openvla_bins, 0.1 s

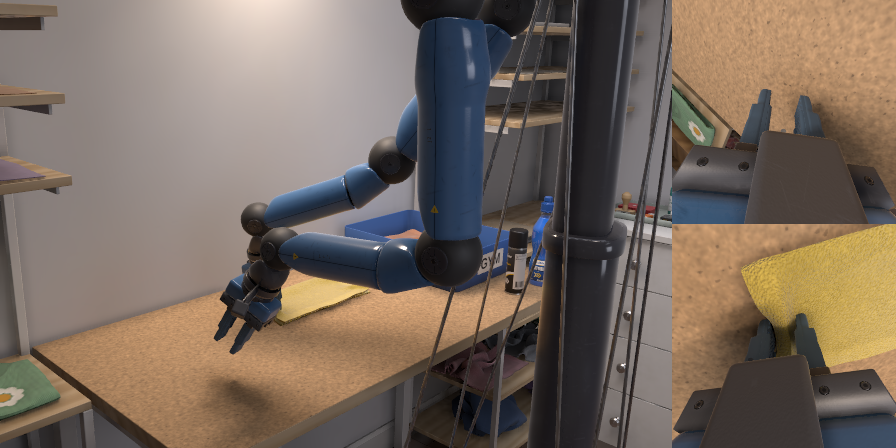R -152 193 1597, 8 91 42, 71 -34 61, 26. L -199 216 1292, -47 78 42, 78 59 -22, 29. Base. Camera 615, 1 -97 -26

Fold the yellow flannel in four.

128 128 128 129 129 126 54 128 128 128 128 128 128 78 128 128 128
